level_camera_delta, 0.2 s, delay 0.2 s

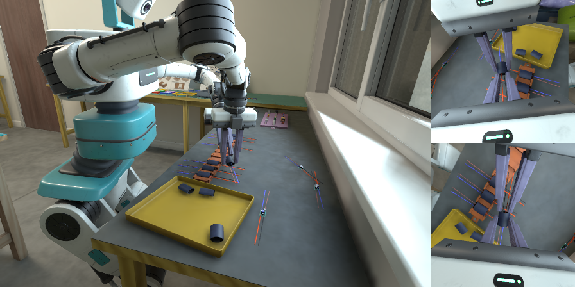R 56 305 698, -2 99 10, 99 0 17, 30. L 48 300 741, 12 72 -68, -99 0 -17, 17. Base. Camera 378, 1 34 94, 100 -3 0

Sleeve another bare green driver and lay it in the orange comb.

R498500507500511500497 L499472532500500500500 B500500500
